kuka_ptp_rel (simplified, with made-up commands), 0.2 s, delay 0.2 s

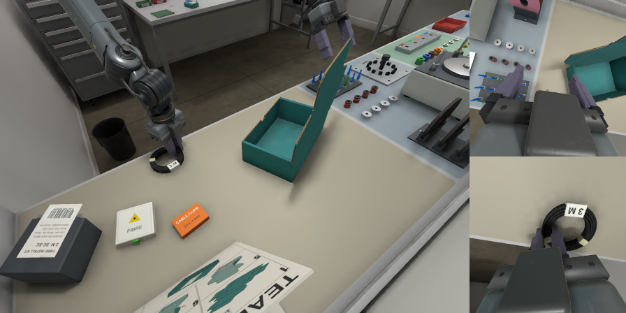R joints -38 20 -9 96 -17 -54 10, 131 -281 16, 0 0 -100, 40 -92 0, 18. L joints -22 51 -63 126 59 -43 25, 245 238 209, 64 4 -77, 6 -100 0, 94. Torso joints 684. Camera 634 -366 496, -57 33 -75, 55 83 -5

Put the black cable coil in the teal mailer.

R: PTP_REL {A1 -1.34, A2 0.11, A3 1.11, A4 2.72, A5 -1.24, A6 -1.42, A7 0.73}
R: GRIP(14.9)
L: PTP_REL {A1 -0.01, A2 -0.06, A3 -0.03, A4 -0.04, A5 0.02, A6 0.03, A7 -0.03}
